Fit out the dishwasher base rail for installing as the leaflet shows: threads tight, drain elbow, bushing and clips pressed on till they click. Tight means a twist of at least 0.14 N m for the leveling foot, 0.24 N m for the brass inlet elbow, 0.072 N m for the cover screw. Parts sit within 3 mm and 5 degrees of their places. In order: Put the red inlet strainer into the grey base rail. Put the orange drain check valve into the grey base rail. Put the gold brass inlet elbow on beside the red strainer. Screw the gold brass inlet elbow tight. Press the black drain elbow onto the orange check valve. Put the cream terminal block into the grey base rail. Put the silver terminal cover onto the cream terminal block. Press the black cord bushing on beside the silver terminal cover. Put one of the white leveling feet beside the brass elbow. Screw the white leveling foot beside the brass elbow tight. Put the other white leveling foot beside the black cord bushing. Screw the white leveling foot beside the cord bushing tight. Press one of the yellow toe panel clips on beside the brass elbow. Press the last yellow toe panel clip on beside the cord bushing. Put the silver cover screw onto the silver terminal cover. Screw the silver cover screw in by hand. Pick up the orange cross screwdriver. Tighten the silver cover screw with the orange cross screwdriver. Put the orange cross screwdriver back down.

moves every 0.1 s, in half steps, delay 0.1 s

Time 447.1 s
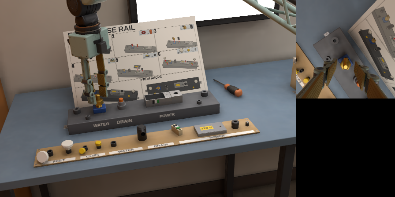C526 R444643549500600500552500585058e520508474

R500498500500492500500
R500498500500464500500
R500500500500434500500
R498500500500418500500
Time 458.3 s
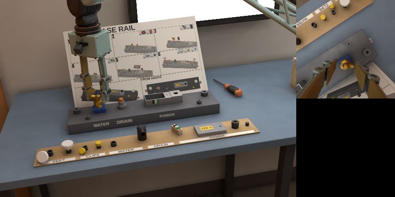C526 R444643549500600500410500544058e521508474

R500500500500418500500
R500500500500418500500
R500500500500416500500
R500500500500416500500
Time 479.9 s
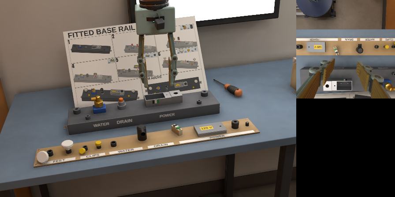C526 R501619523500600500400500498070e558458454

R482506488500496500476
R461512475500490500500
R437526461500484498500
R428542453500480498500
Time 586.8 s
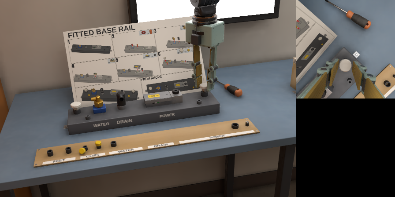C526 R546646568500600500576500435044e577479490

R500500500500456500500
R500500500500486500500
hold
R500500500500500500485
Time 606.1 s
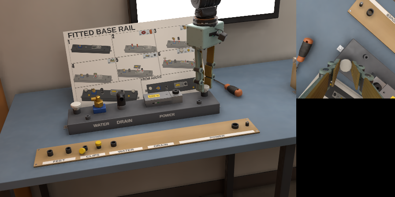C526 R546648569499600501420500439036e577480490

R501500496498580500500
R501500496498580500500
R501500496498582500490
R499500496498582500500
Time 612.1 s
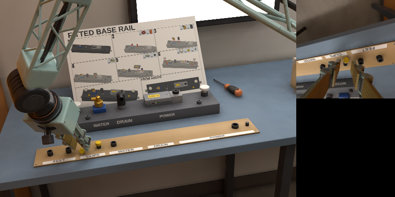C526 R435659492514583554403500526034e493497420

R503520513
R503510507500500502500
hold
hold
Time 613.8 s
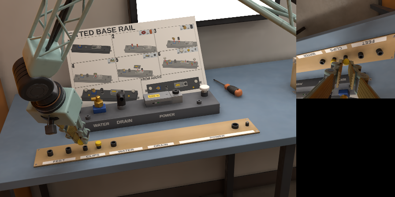C526 R435653497512585551403499525018e497494423

R503470560459500509500
R501488568456500513500
R501492568456502513500
R500494566458500515500
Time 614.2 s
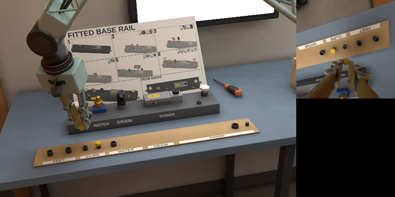C526 R436647509508596525403501526018e507490439

R499496567458500515500
R501496568456500515500
R499496567456500515500
R500496564456500515500
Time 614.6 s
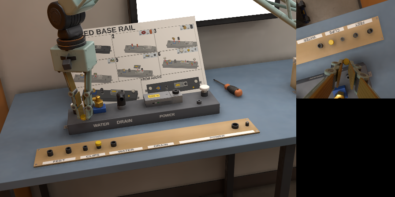C526 R436645523500600496403501526018e514499459

R501496562458502515500
R501502558462502514500
R502506548469500511500
R501512533477500509500
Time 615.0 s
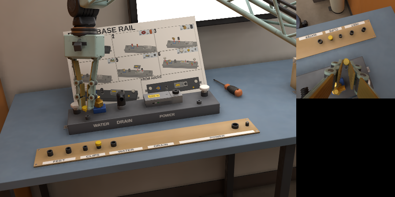C526 R436644535492595469403501526018e519519479

R500514518484500507500
R500510508
hold
hold
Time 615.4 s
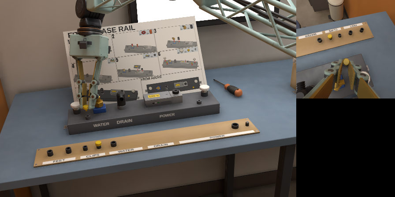C526 R436646539489591461403500526018e520533488

hold
hold
hold
R500514500
R500526500500502498500
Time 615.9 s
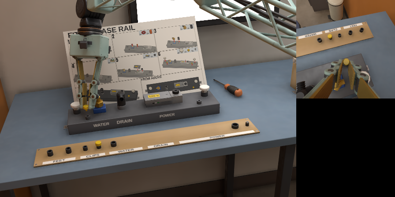C526 R436646539489591461403500526018e521533488

R500532500
R502526498
R500522498
R500520498
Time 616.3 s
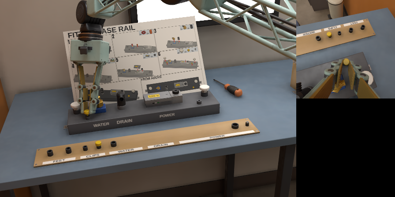C526 R436651539490591461404501526018e520536489

R498520498
R498518498
R499520496
hold
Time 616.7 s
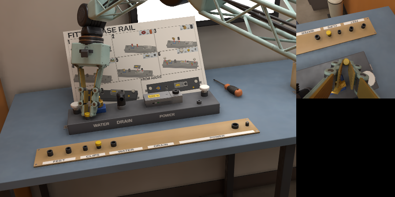C526 R436653539489591461404500527018e520537489

R499518496
hold
hold
R499512496
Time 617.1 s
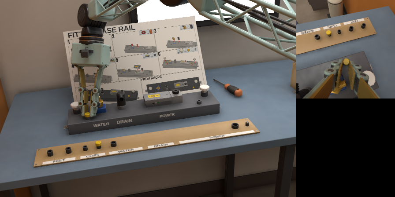C526 R436653539489591461404500527018e520538489

R498506498
R498502500
R500496500
hold
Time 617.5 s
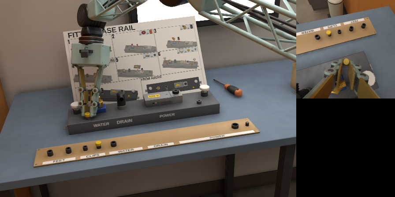C526 R436653539490591461404500526018e520537489

hold
R498496500498500500510
hold
hold
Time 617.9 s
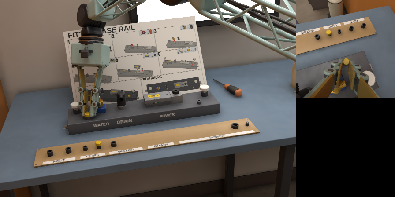C526 R436653539489591461404500527020e520537489

hold
hold
hold
R502476498502498500500
R504454493504496501506
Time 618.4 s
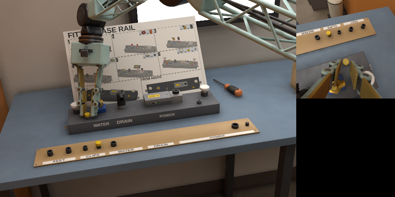C526 R436653539489591461404500527028e520537489

R508446475510492500500
R512460456515486499500
R517466440518482500500
R522474429525478499500
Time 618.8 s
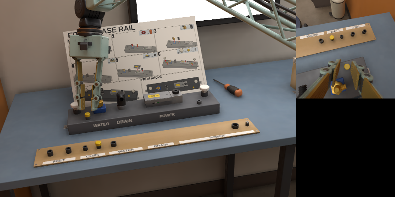C526 R438644534490593465402498521034e521522483

R524486419527474498500
R526496410530472494500
R529504408532470493500
R526518412528472492500
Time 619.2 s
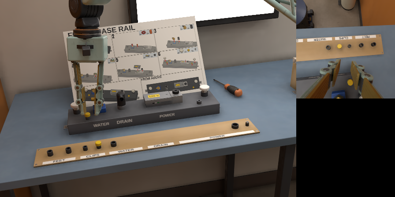C526 R443641518494598482400495503034e522496465

R521534423524474493500
R513546452516482493500
R506538475508492494500
R501524494
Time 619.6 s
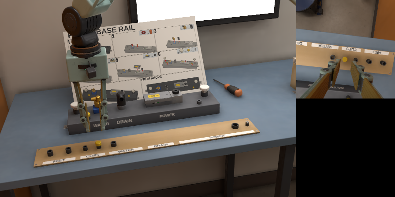C526 R448647502498600499401498485034e520484450

R500512498
hold
hold
R500514500
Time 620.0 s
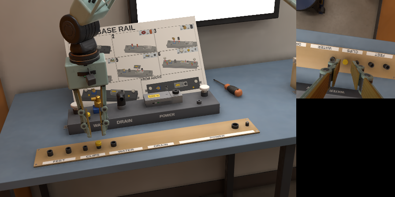C526 R448651501500600500401500484034e518486450

R502530502
R500540502
R500538500
R500532500
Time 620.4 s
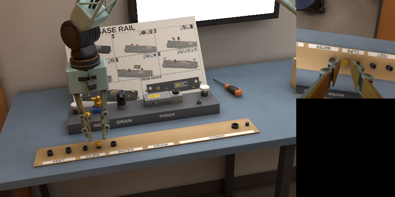C526 R448656502501600500401500484034e516489452

R500524502
R500512500
hold
hold
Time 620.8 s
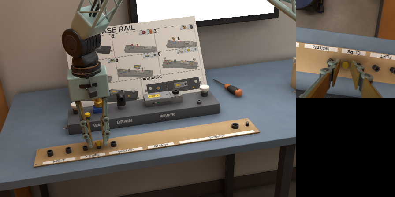C526 R448661502500600500401500484034e514492453

R500498500500500500474
hold
hold
hold
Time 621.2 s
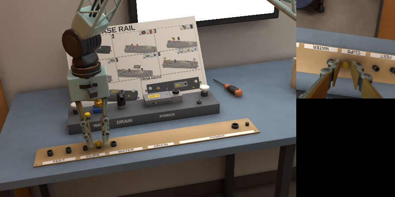C526 R448661502500600500401500484028e514492453

hold
hold
hold
hold
R505480503
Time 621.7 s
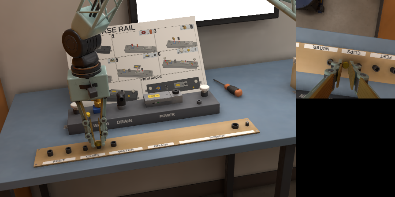C526 R448661502500600500401500484018e514492453

R515462507
R544454524
R576464544
R598474555
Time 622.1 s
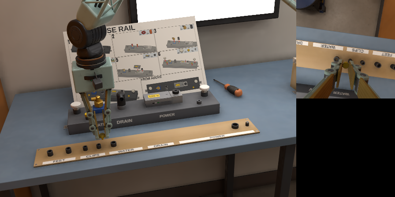C526 R454654505500600501401500484018e519487453

R606478559498500500500
R608484559
R610484559
R607486561
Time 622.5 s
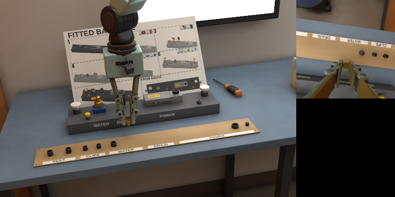C526 R476650517498600499401498484018e533479460

R609484561
R609486561
R609486561
R609484561
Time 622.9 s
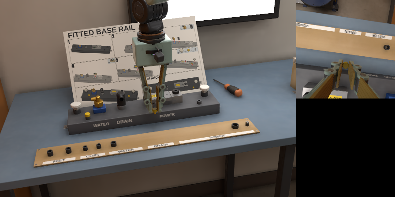C526 R499647530498600499401498484018e547474468

R609484561
R607486561
R606488559
R594492554
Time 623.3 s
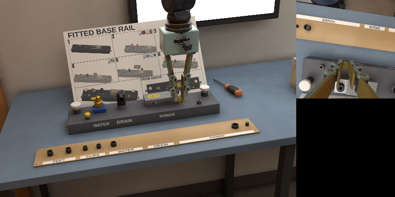C526 R522643543498600499401498484018e562471475

R580496547
R556502533
R534506520
R514506509
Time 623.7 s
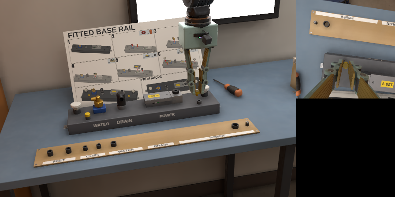C526 R538643551499600499401498484018e572471480

hold
hold
hold
R500514500
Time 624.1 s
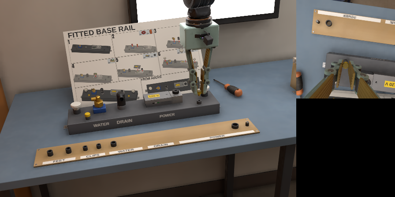C526 R539644552500600500401500484018e573472481

R500526500502500498500
R500530502
R500524500
R500522500
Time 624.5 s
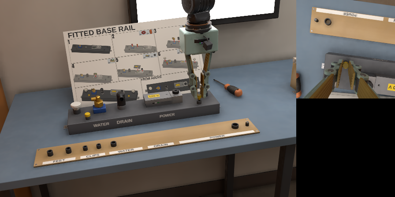C526 R539648552501600500401501484018e571474482

R500522500
R500520500
R500520500
R500522500
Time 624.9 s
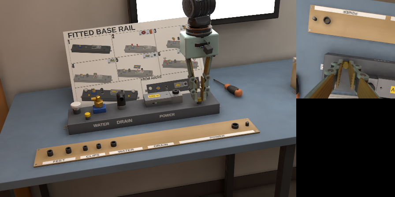C526 R539651552500600501401500484018e571476484

hold
hold
R498514500
R498508500
